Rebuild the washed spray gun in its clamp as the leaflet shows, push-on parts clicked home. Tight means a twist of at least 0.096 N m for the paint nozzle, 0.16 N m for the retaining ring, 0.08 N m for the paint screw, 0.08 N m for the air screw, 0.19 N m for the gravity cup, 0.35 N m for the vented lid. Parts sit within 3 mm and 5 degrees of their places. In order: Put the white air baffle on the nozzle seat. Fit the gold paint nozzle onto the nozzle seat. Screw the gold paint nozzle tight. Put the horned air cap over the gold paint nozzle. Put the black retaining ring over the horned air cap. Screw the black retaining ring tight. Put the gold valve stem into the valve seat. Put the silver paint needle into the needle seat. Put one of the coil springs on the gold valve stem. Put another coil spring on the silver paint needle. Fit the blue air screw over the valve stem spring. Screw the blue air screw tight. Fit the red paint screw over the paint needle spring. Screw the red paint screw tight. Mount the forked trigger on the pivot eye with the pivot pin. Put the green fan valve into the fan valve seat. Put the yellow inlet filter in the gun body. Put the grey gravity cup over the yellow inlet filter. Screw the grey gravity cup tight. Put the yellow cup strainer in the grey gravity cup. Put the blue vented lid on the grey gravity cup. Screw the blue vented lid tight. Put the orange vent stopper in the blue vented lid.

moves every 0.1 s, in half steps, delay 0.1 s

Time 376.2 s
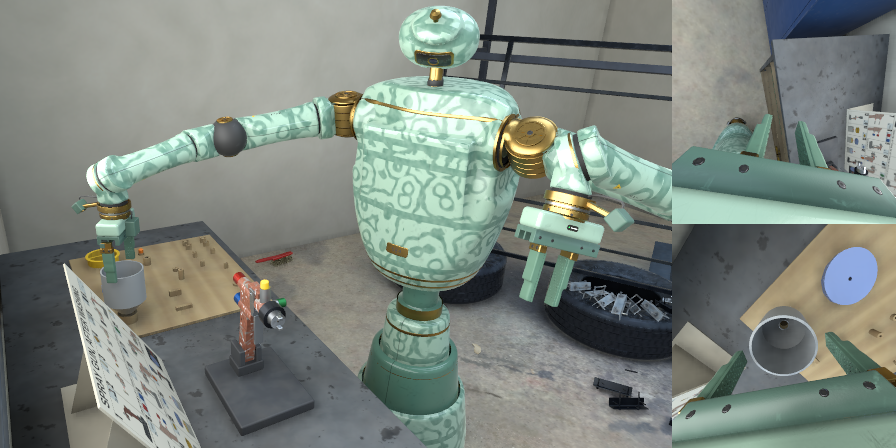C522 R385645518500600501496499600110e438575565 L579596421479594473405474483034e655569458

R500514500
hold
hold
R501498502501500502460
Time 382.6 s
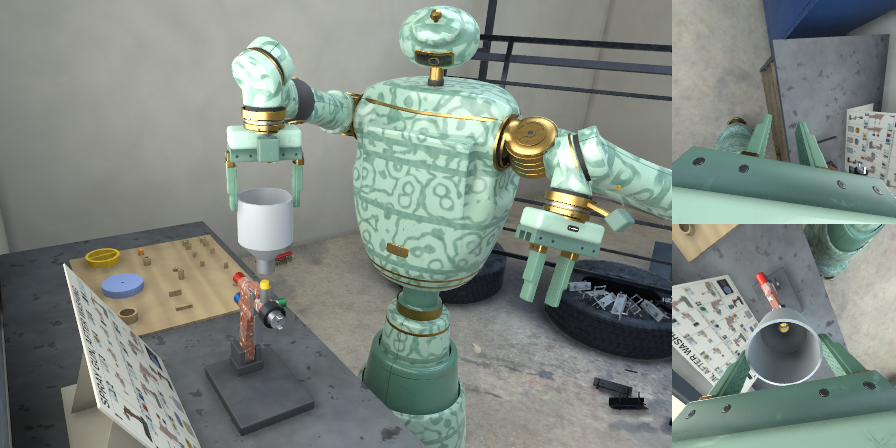C522 R475578454500600501596499529091e480544523 L579596421479594473405474483034e655569458

hold
hold
R496514502
R494528501
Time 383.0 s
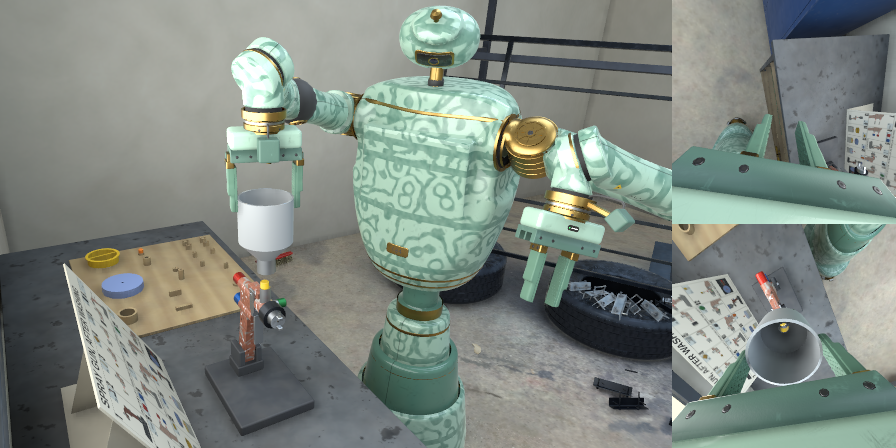C522 R475578454500600501596500530091e480545523 L579596421479594473405473483034e655569458

R496524500500498500500
R500514500
R501510502
R501510502
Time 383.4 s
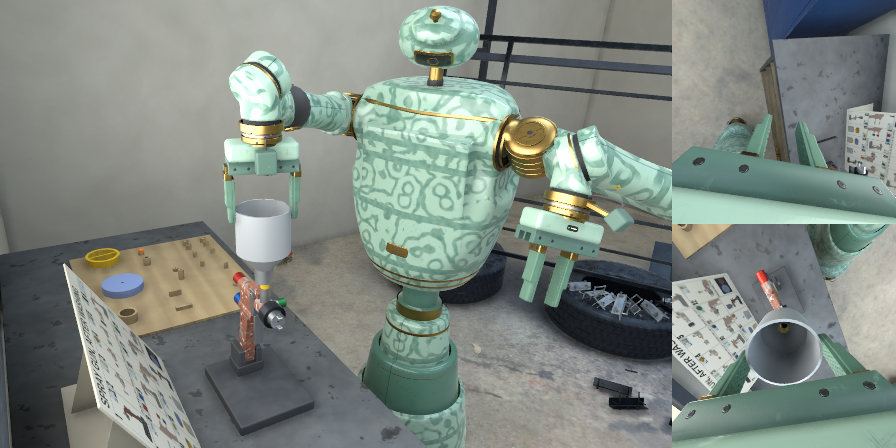C522 R474583454500600501595500530091e477548523 L579596421479594473405474483034e655569458

hold
hold
hold
hold
hold
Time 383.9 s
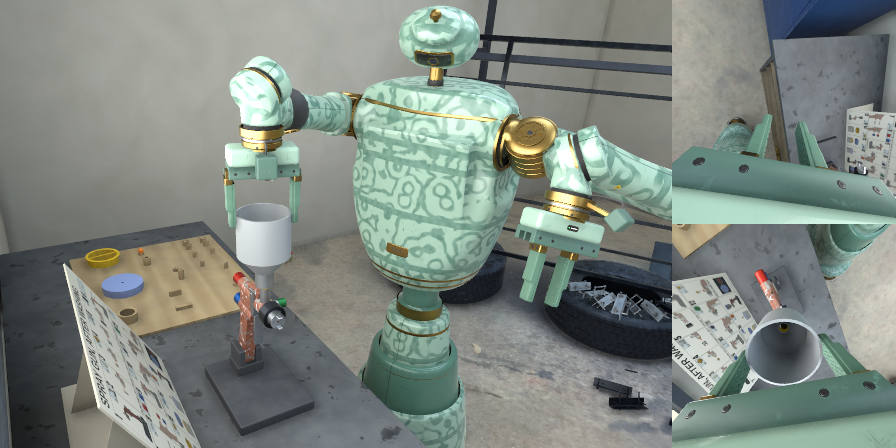C522 R475584454500600501595500530091e477549523 L579596421479594473405474483034e655569458

R498504501
R498510501
R500512500
R501510502
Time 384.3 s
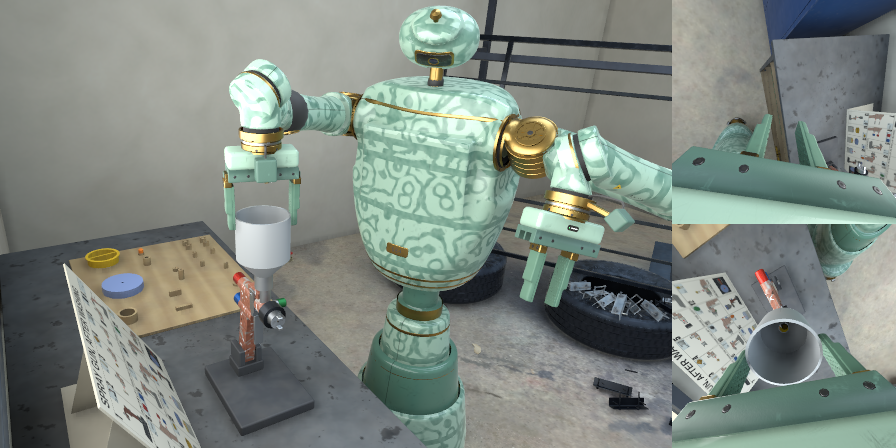C522 R474586454500600501595500530091e477550523 L579596421479594473405473483034e655569458

hold
R500512500
hold
hold
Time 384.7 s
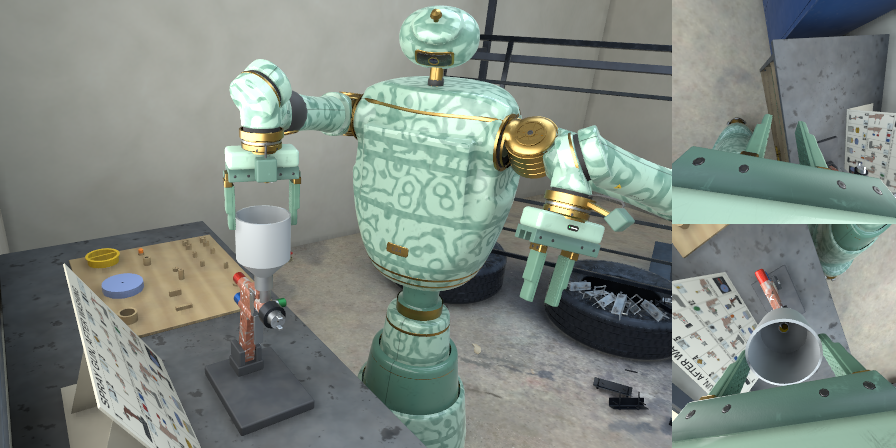C522 R474586454500600501595500530091e476550524 L579596421479594473405473483034e655569458

R500506500
R500500500
R499500498
R499502498
R502502499
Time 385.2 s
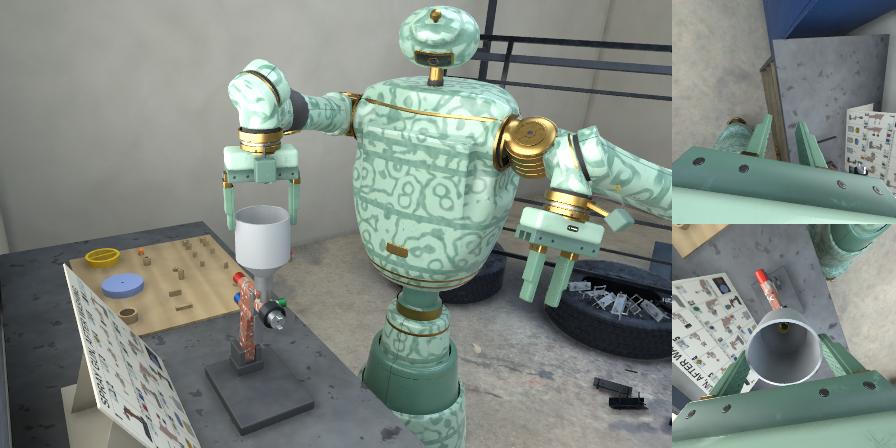C522 R474586454500600501595499530091e477549523 L579596421479594473405473483034e655569458

R504502500
R504502503
R502502504
R497502504
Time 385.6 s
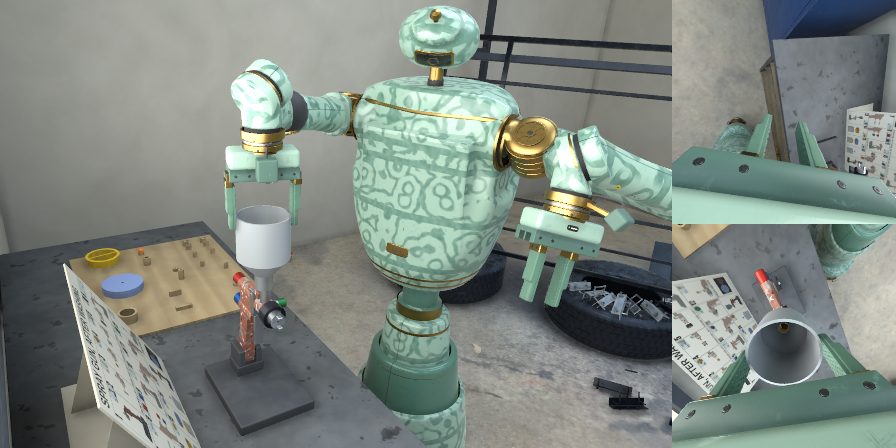C522 R474586454499600501595500530091e476550524 L579596421479594473405474483034e655569458

R496502502
R497502499
R500502496
R503502496
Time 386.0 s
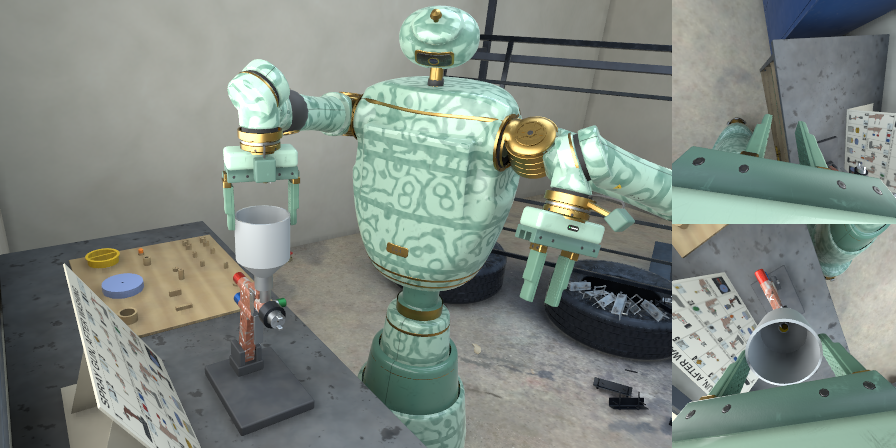C522 R474586454501600502595499530091e478549523 L579596421479594473405474483034e655569458

R506502499
R505502502
R503502505
R499502507
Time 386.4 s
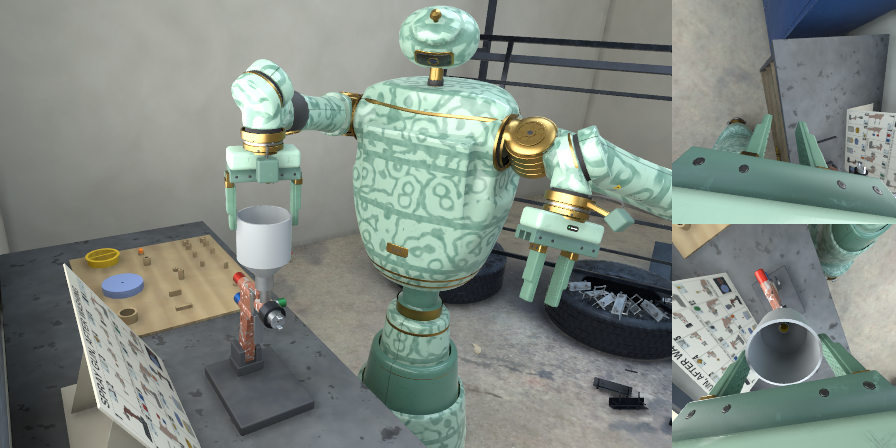C522 R475586454499600501595500530091e476550524 L579596421479594473405474483034e655569458

R497502506
R493502504
R493502499
R495502496
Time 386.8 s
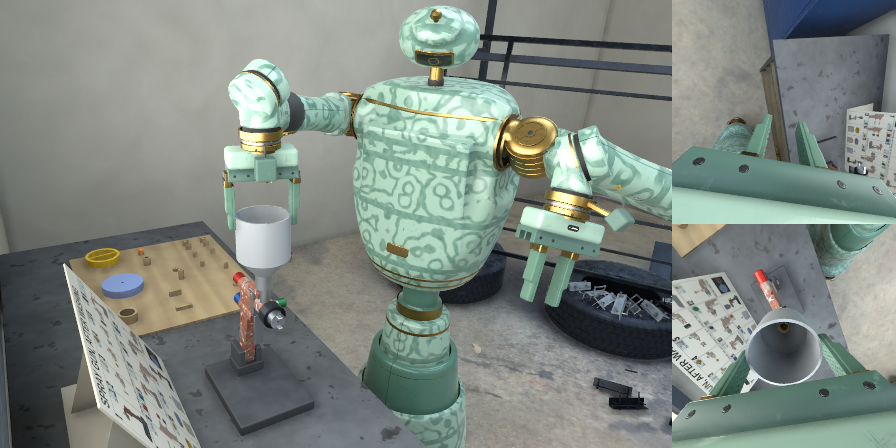C522 R474586454501600501595499530091e476550524 L579596421479594473405473483034e655569458

R497502495
R498504496
R499504498
R500508500
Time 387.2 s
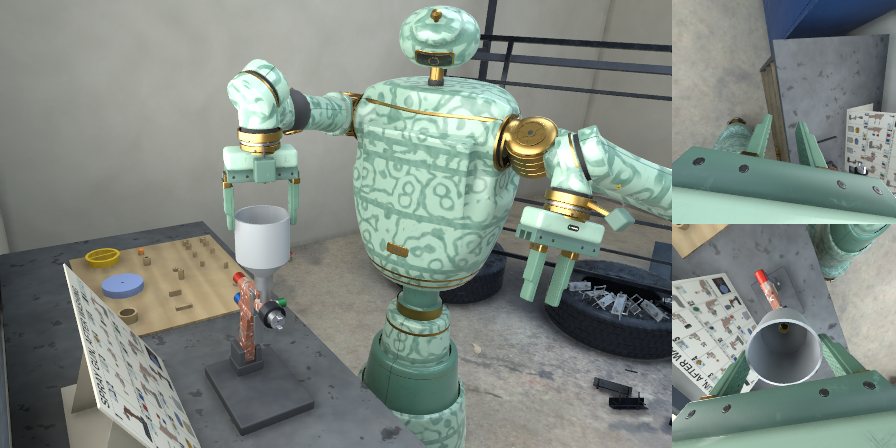C522 R474586454501600502595499530091e478549523 L579596421479594473405473483034e655569458

R500510500
hold
hold
R502504499
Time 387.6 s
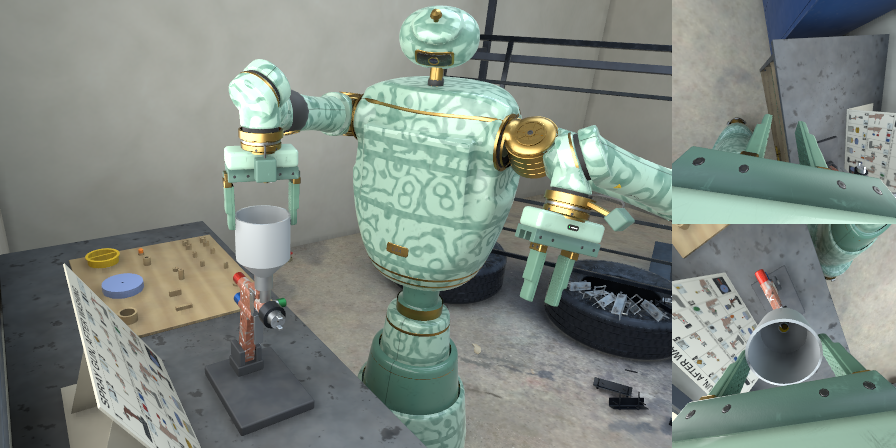C522 R474586454500600501595499530091e477550523 L579596421479594473405473483034e655569458

R502500499
R504500500
R506502499
R505502502
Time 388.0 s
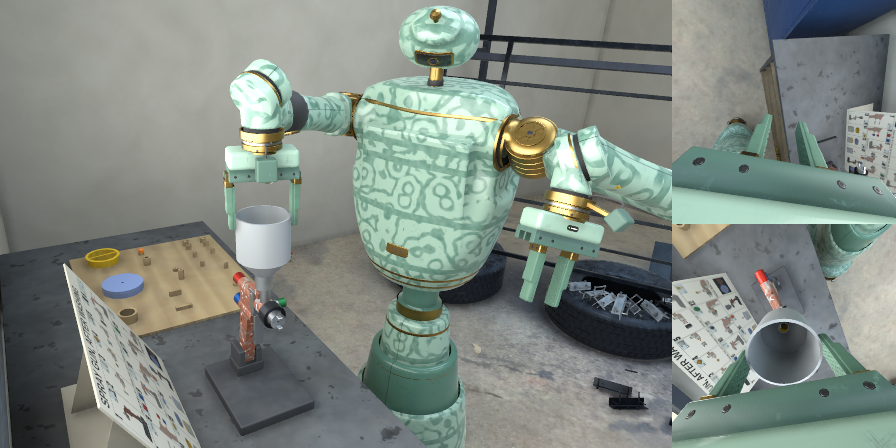C522 R475586454499600501595500530091e477550523 L579596421479594473405474483034e655569458

R503502505
R497502506
R494502506
R493502504502500499500
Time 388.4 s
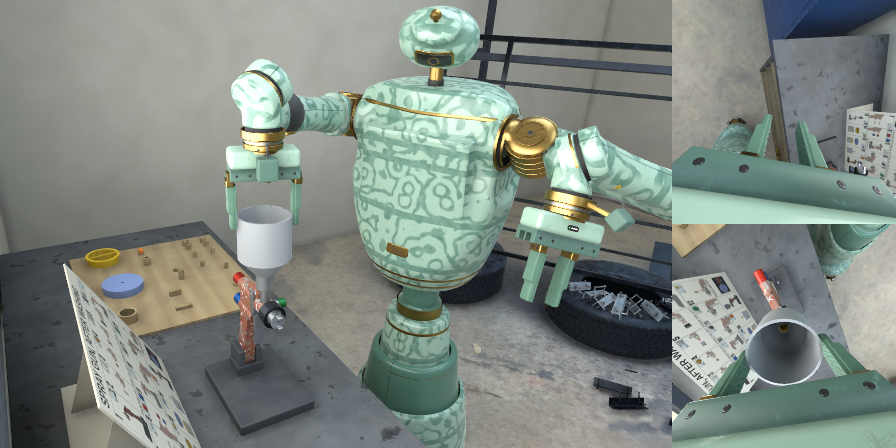C522 R474586455501600500595499530091e475550524 L579596421479594473405473483034e655569458

R492502502
R494502497
R494502494
R499502494
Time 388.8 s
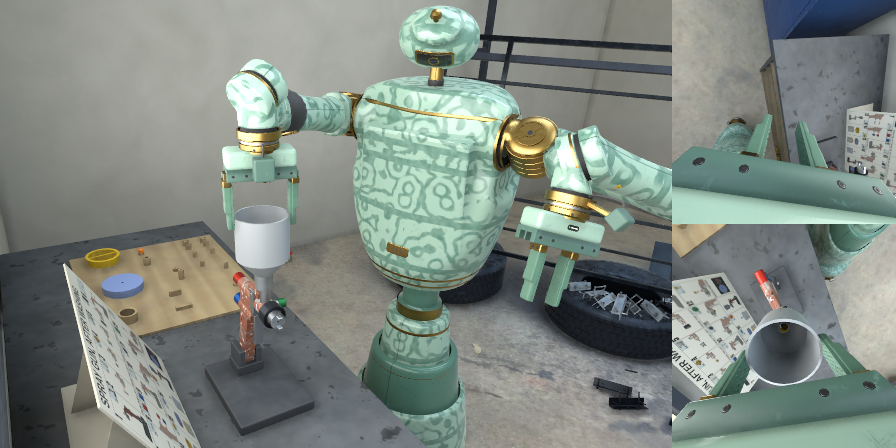C522 R474586454502600501595498530091e477550523 L579596421479594473405474483034e655569458

R501502493
R503502494
R506502494
R508502498
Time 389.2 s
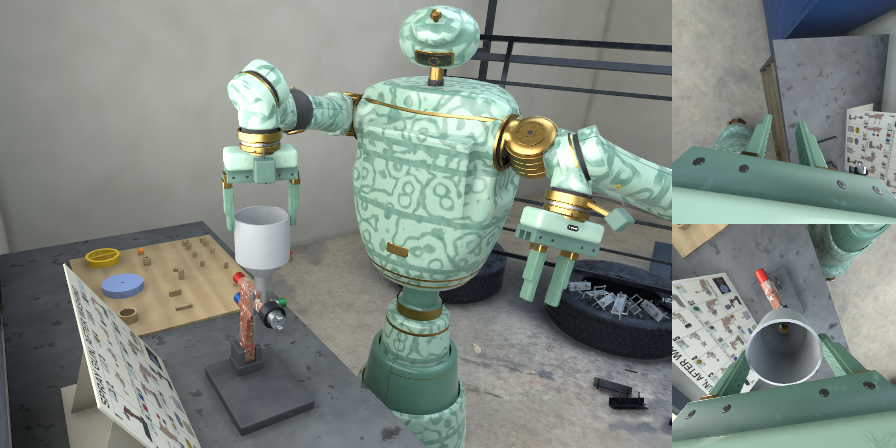C522 R474586453500600502595499530091e480549522 L579596421479594473405474483034e655569458

R507502501
R505502504
R504498507
R503498510e479498511
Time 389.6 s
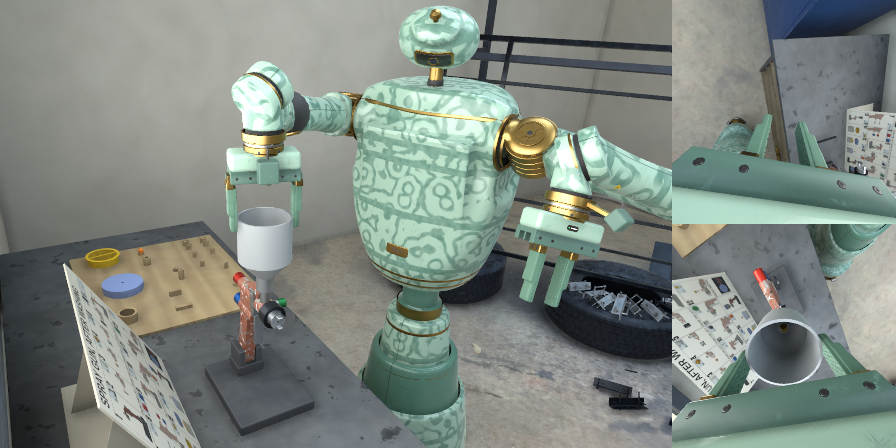C522 R475586454499600501595500530091e476550523 L579596421479594473405474483034e655569458

R501498511
R498498510
R495498507
R494498506
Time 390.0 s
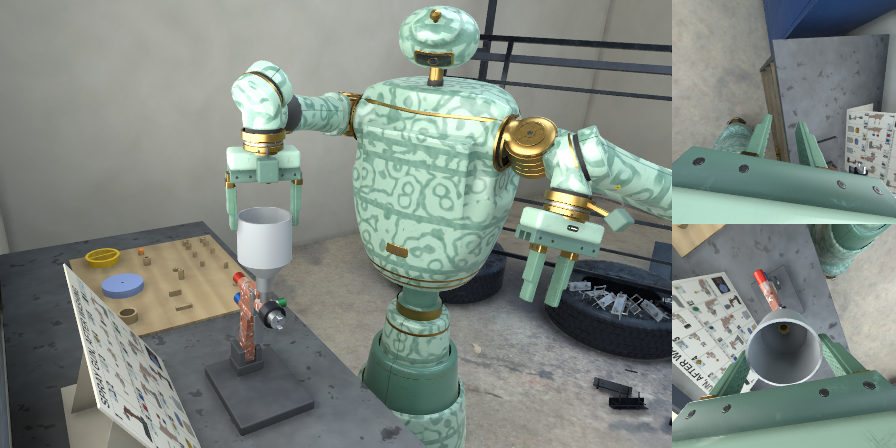C522 R475586455500600500595500530091e473550525 L579596421479594473405474483034e655570458

R493498504
R491498500
R492498498
R496500497
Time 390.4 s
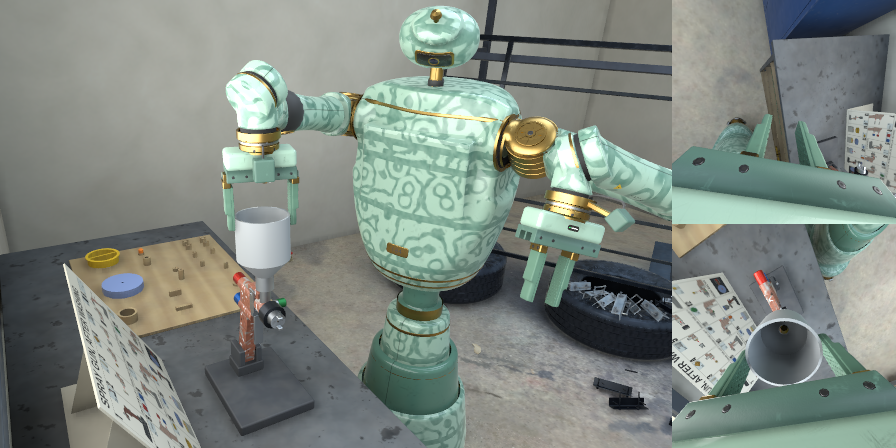C522 R474586455503600501595497531091e475550524 L579596421479594473405473483034e655570458

R499502498
R499504498
R501506497
hold
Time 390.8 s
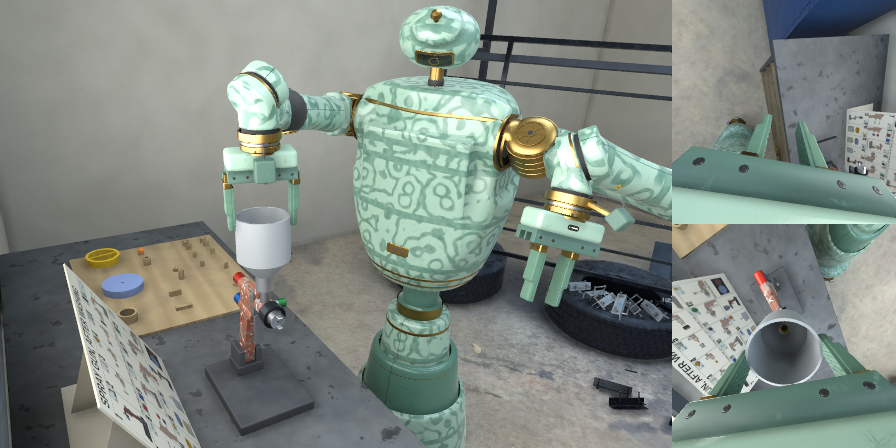C522 R474586455501600502595498530091e476549524 L579596421479594473405473483034e655569458

hold
hold
R498504501
R499502503
R499504503
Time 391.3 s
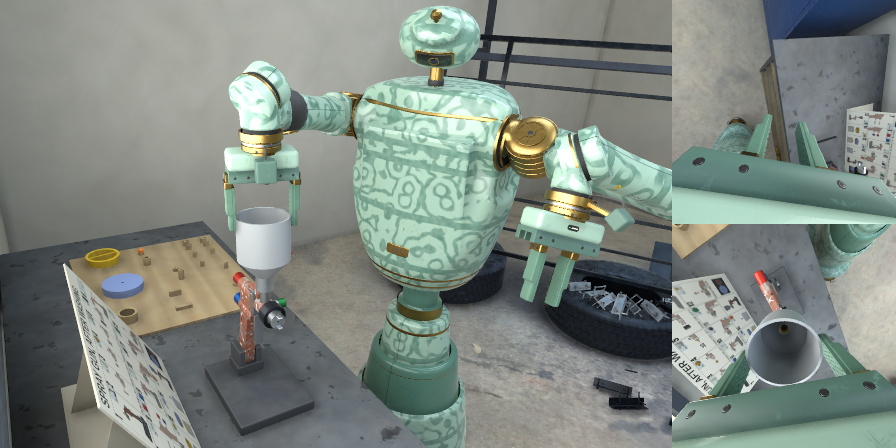C522 R474586455501600502595499530091e475550524 L579596421479594473405473483034e655570458

R500506500
R500506500
hold
R498506501
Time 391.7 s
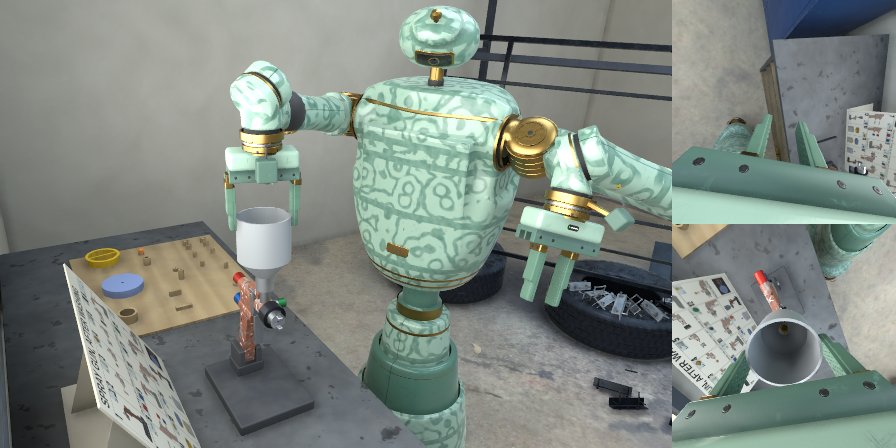C522 R474586455500600501595500530091e475550524 L579596421479594473405473483034e655570458

hold
hold
R498504501
R500502500500508500500
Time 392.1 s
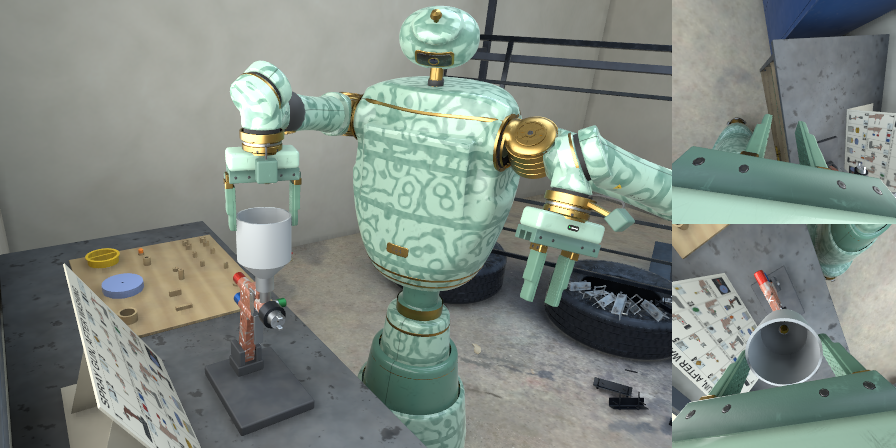C522 R474586455500600501595499530091e475550524 L579596421479594473405473483034e655570458

R500502500500544500500
R500502500500584500500
R500502500500604500500
R500502500501606502500
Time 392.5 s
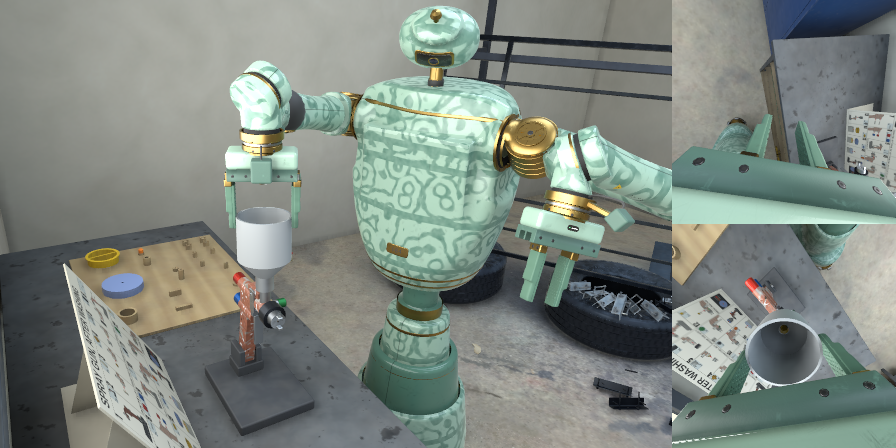C522 R475586455501600501599499488091e475548525 L579596421479594473405473483034e655570458

R500502500501606502500
R498502501502604504500
R498500501502604504500e504482503 Le500498500
R496500502502606504500
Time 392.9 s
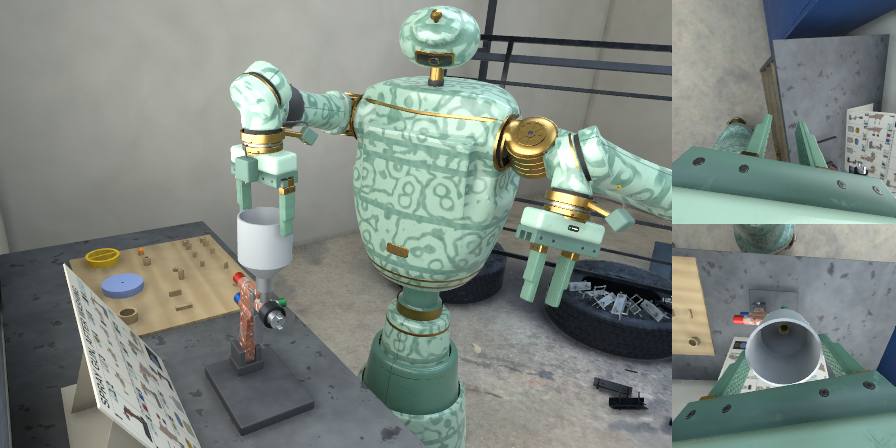C522 R475586454502600501561499421091e475546525 L579596421479594473405473483034e655569458

R496500502504606503500
R496500502504604503500
R497498504504604503500
R496498505504604503500
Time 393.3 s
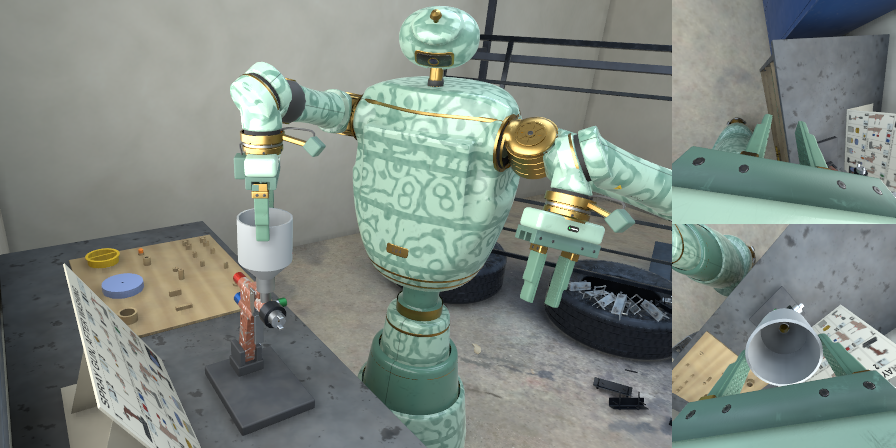C522 R475587454502600500485500401091e475543526 L579596421479594473405473483034e655569458

R496498505504606503500e508498494
R496498505504606500500
R496498505504606500500e509502495
R496498505504604500500
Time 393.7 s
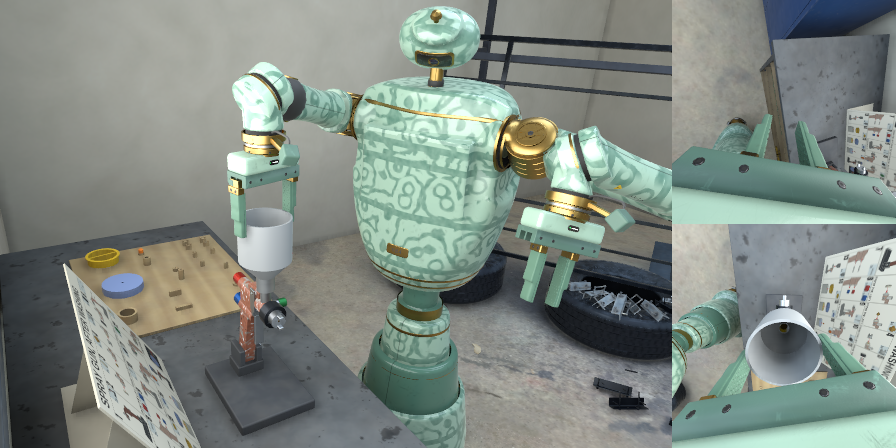C522 R475587453500600500418500442091e475543525 L579596421479594473405473483034e655569458

R496498505504604498500
R496498505504606498500e506510494
R495498503503606496500
R493498504501606497500
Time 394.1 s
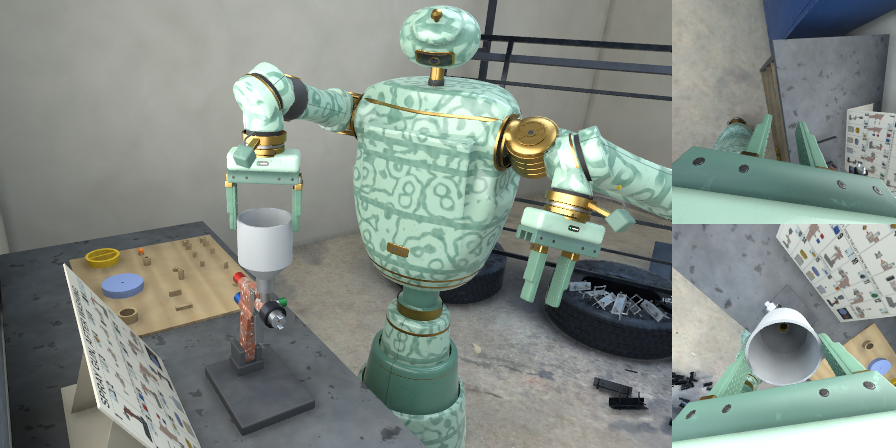C522 R475587453499600501402499518091e477544525 L579596421479594473405474483034e655569458

R494498506501606497500
R494498506499604498500e495502503
R494498506500604500500e494504501 Le500502500
R494498506500606500500e492500502
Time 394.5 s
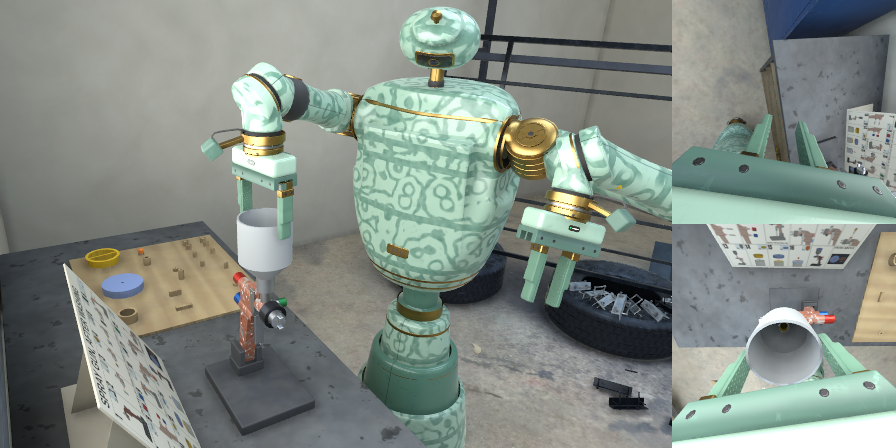C522 R475587454500600502445499583091e476544525 L579597421479594473405474483034e655571458

R494498506500606500500e496494502
R494498506500598500500
R494494506500560500500
R494492506500522500500
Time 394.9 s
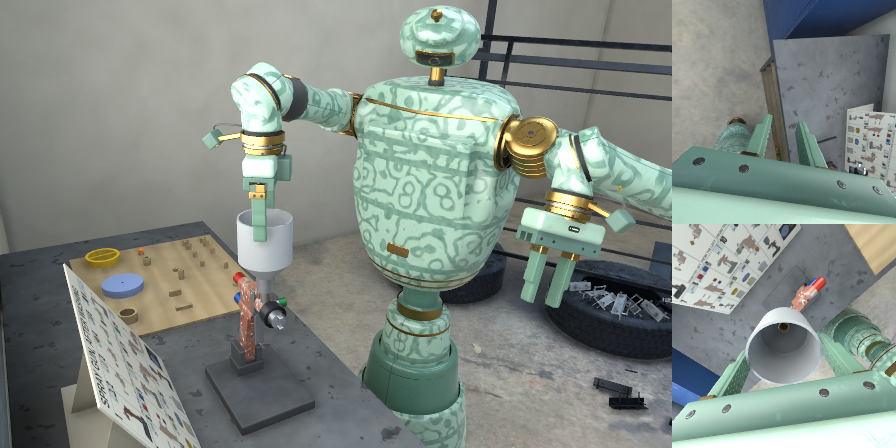C522 R475587454501600501515499599091e476542525 L579596421479594473405474483034e655569458

R494490506
hold
hold
R494496506500500500519
R494500506500492500500
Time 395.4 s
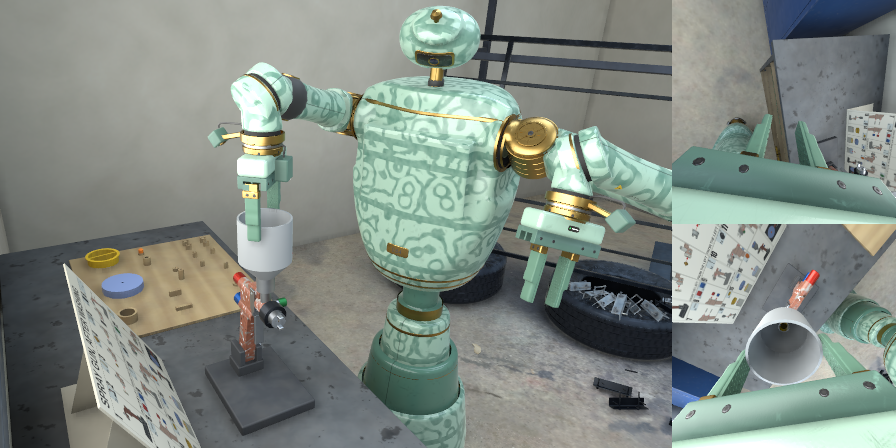C522 R475587454500600501519499598093e476542525 L579596421479594473405473483034e655569458

R494500506500454500500
R500502500500416500500
R503500496500398500500
R504500498500394500500
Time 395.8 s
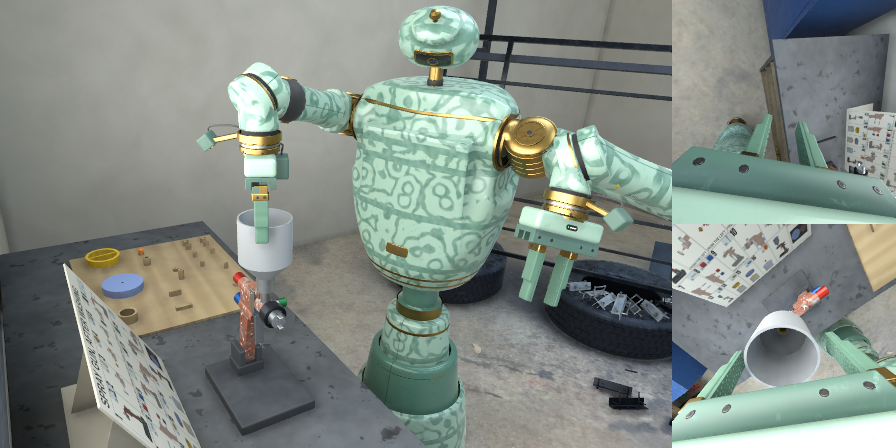C522 R474587454500600501466499594110e476545525 L579596421479594473405474483034e655569458

R501500502500394500500
R499500503500394500500
R500500500499396498500
R502500499499396498500
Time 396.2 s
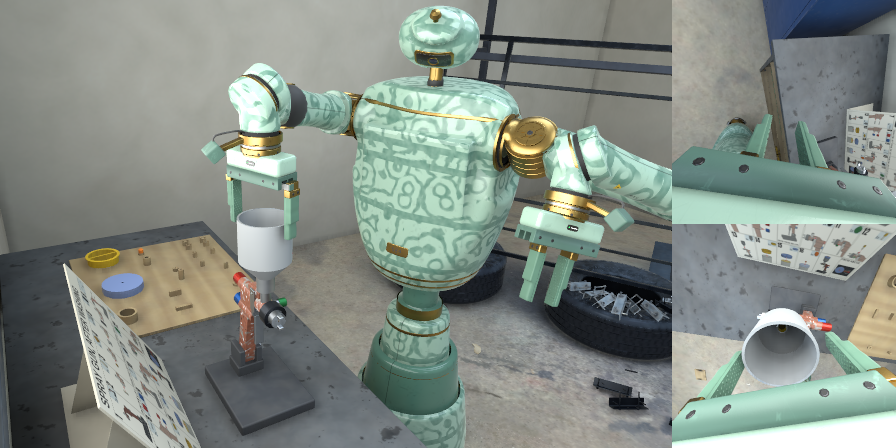C522 R474587454501600501408500540110e476547524 L579596421479594473405474483034e655569458

R503500501498396501500
R503500501498396501500
R501500502500394500500
R504500503500394500500
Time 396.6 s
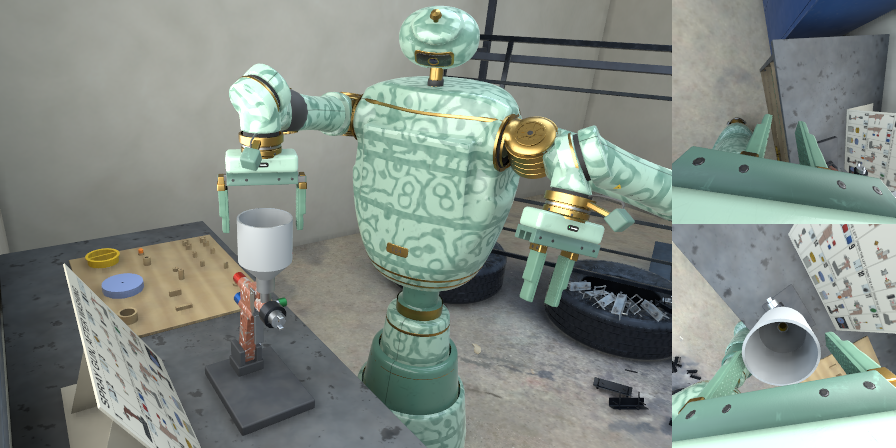C522 R474587454501600501408501462110e477550523 L579596421479594473405474483034e655569458

R504500503498394501500
R499500503497396499500
R499498503499396498500
R502500504500394500500
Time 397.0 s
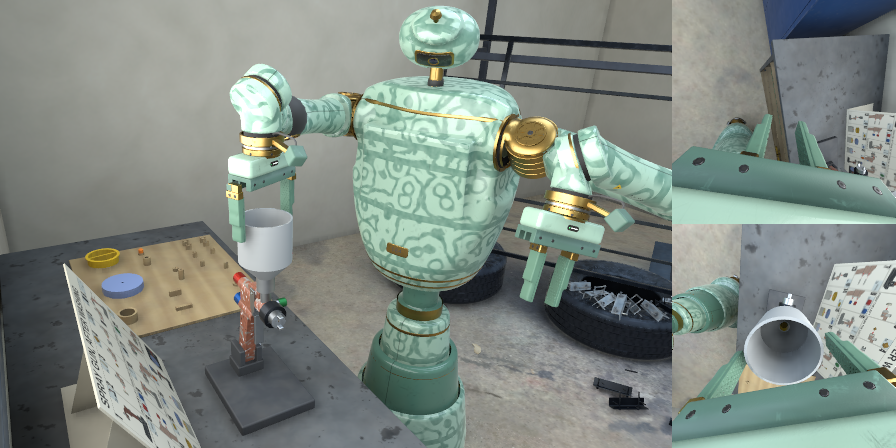C522 R475587454501600501464501407110e476553523 L579596421479594473405474483034e655569458

R501500502498394501500e499504498
R501498502498396501500
R499498503500396500500
R499500503500394500500e502506499
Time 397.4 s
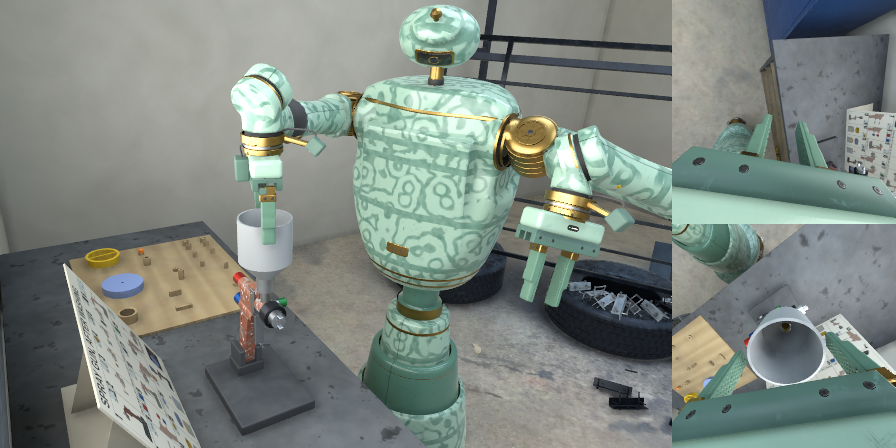C522 R475587454500600501542501409110e477554523 L579596421479594473405474483034e655569458

R499500503499394498500
R499498503499394498500e496500502
R499498503497396499500e492496502
R498498501497396499500
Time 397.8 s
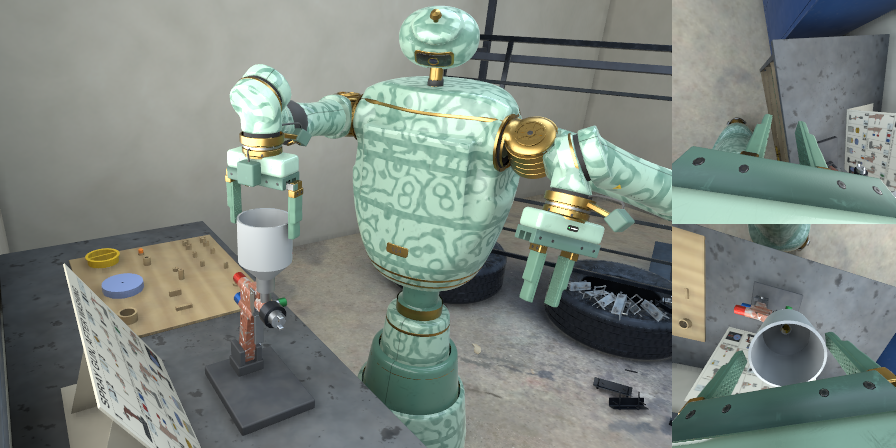C522 R475587455501600501595500468110e476554523 L579596421479594473405474483034e655569458

R498500501500394500500e501496502
R500500500500402500460
R498498501499442498460
R501500502500488500460
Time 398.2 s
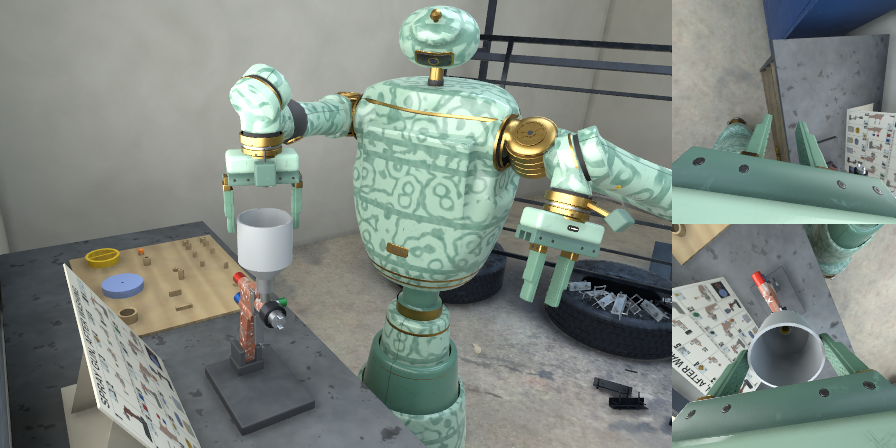C522 R475587454501600501594499533091e477555523 L579596421479594473405473483034e655569458

R496500502500540500490
R498500501500582500490
R498500501501600502490
R496500502501604502500
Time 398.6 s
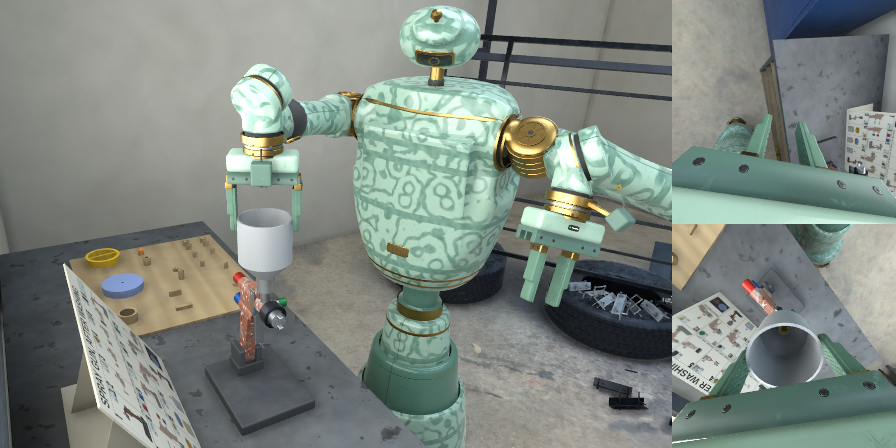C522 R475587455501600501599499484091e476553523 L579596421479594473405473483034e655569458

R496498500501602502500
R494498501503604501500
R494498501503604501500
R492498502503604501500
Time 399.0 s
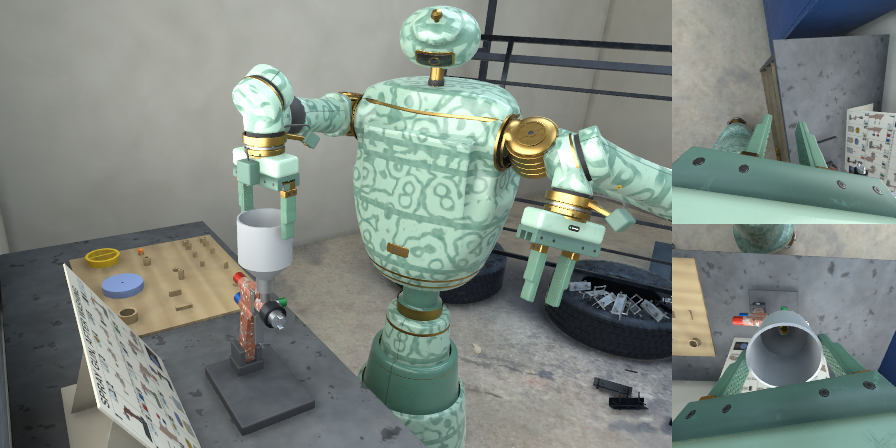C522 R476587454501600501560500420091e475551524 L579596421479594473405473483034e655569458

R492498502504604503500
R490498503504604503500
R490498503504604503500
R488498504504604503500
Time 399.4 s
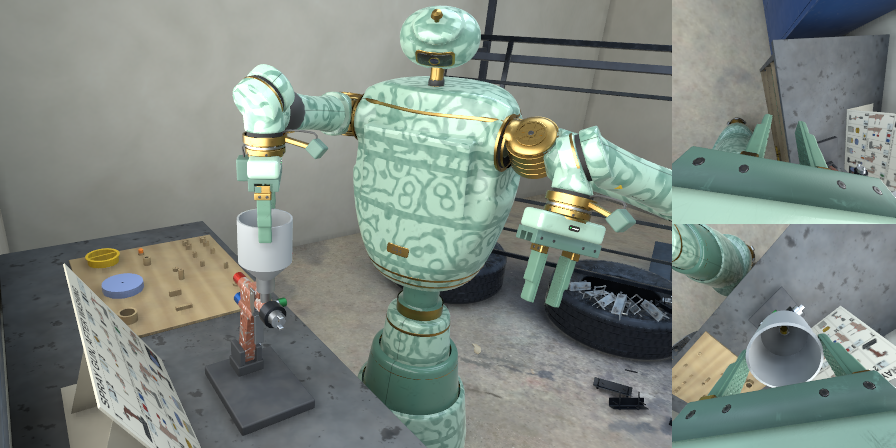C522 R476587453501600500486500401091e474549525 L579596421479594473405473483034e655569458

R489498506505604502500
R489498506505604502500e509480500
R490498507504604500500e510480497
R490498507506602499500e512484498 Le503496501
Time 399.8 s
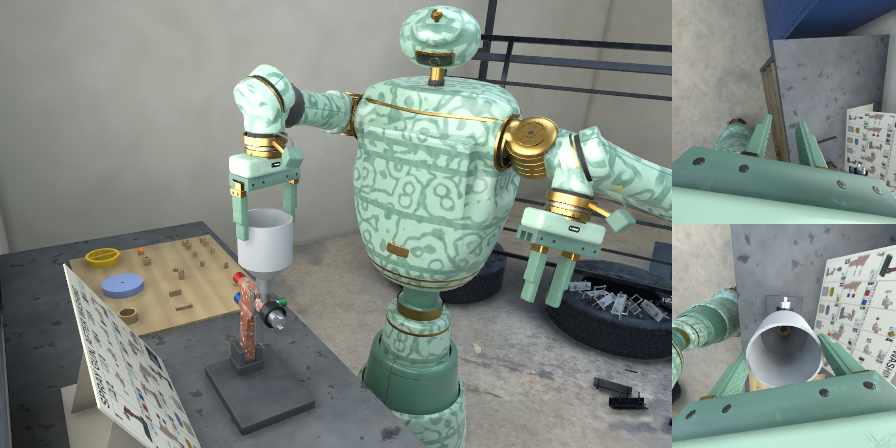C522 R476588453500600499421499439091e475546525 L579596421479594473405473483034e655569458

R491498509506602499500
R491496509505604497500
R492496511505604497500
R494496510503604496500e501502497
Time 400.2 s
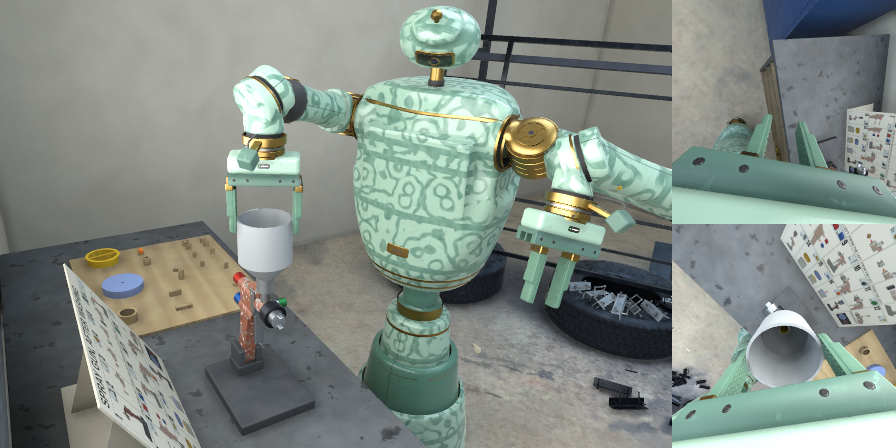C522 R475588453499600500401499512091e476543525 L579596421479594473405473483034e655569458

R494496510503604496500e500504500
R497496511501604497500e496500502 Le497506499
R497496511501602497500e495498503
R498496510501602497500e495502503
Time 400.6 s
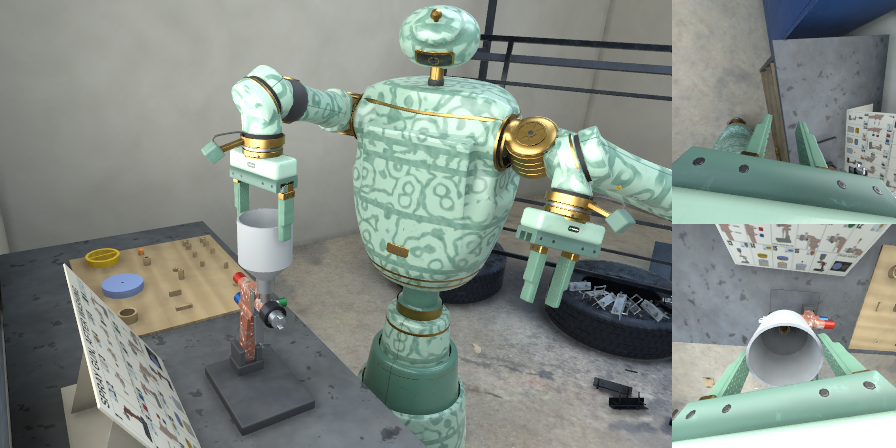C522 R474588453499600501438498578091e476544525 L579597421479594473405474483034e655570458

R498496510501602497500e494502506
R500496509499602498500
R499496507499602498500
R499496507499596498500
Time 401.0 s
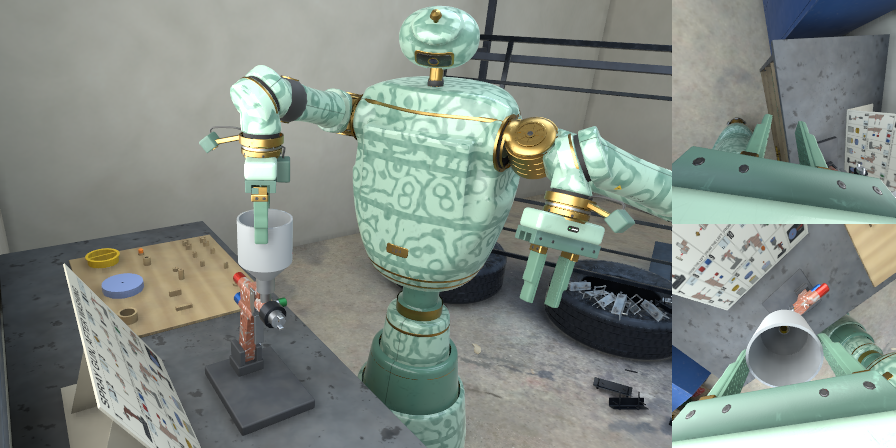C522 R474588454500600502510498600091e476543525 L579596421479594473405474483034e655570458

R500496504499560498500
R500496504499522498500
hold
hold
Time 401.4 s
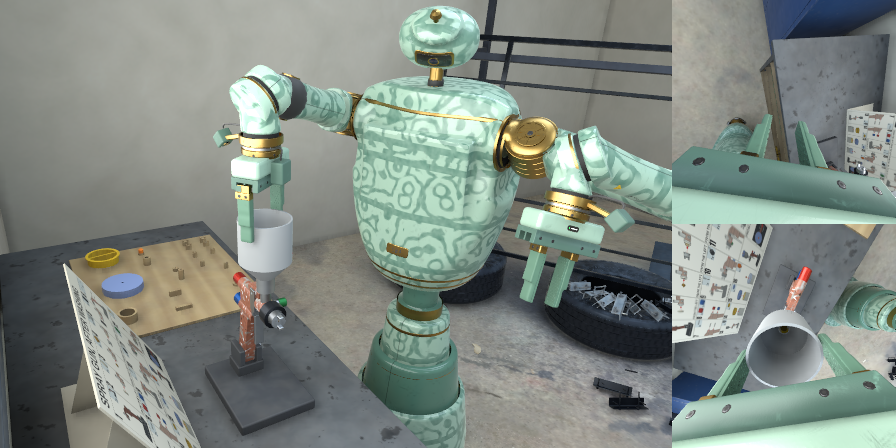C522 R474588454500600502536498593091e476542526 L579596421479594473405474483034e655570458

R499496503500500500519
R499496503500492500500
R499496503499454498500
R500500500499414498500
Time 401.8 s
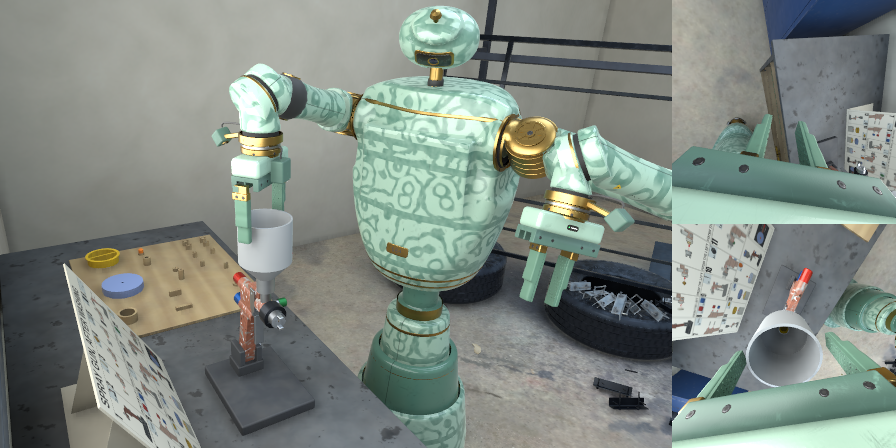C522 R474587454501600501521499598110e476543526 L579596421479594473405473483034e655570458

R502500499500396500500
R502500499498392501500
R503500501498392501500
R501500502500392500500
